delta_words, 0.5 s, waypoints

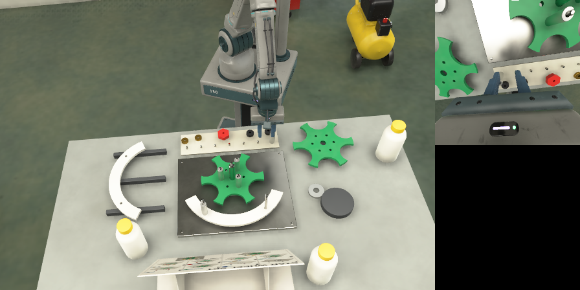R 100 1154 938, 0 100 -1, -100 0 1, 34. Base. Camera 1259, -5 79 61, 100 7 0

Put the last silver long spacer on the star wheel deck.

R right 28 down 22 away 45 ccw 2 B500500500
